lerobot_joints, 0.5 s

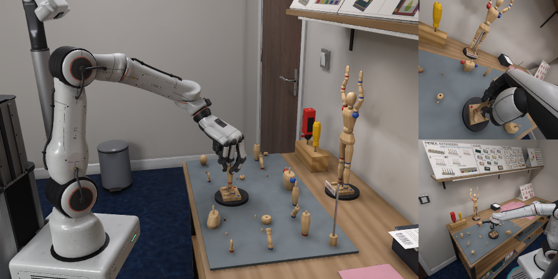R joints -52 3 113 -64 68 75, 477 322 120, 4 -3 -100, 95 -32 5, 9, tips 21 51 176, 34 82 178, 9 81 178, -14 61 80, -31 59 72. Torso joints 383. Camera 626 -925 697, -16 92 -35, 99 16 -3
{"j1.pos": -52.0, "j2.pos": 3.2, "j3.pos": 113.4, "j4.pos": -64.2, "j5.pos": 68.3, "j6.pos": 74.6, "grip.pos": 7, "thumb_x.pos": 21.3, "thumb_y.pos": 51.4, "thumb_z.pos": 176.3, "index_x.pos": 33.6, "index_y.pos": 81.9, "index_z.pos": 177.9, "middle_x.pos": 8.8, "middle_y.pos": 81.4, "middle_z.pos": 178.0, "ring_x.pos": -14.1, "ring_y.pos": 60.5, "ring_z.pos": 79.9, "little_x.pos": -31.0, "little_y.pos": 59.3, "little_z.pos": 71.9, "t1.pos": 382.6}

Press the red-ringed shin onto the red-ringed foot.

{"j1.pos": -52.0, "j2.pos": 3.9, "j3.pos": 114.1, "j4.pos": -64.4, "j5.pos": 67.1, "j6.pos": 76.1, "grip.pos": 0, "thumb_x.pos": 23.5, "thumb_y.pos": 79.0, "thumb_z.pos": 166.2, "index_x.pos": 31.2, "index_y.pos": 68.5, "index_z.pos": 172.8, "middle_x.pos": 7.9, "middle_y.pos": 68.0, "middle_z.pos": 171.7, "ring_x.pos": -14.8, "ring_y.pos": 60.1, "ring_z.pos": 80.4, "little_x.pos": -30.4, "little_y.pos": 59.3, "little_z.pos": 71.8, "t1.pos": 382.6}
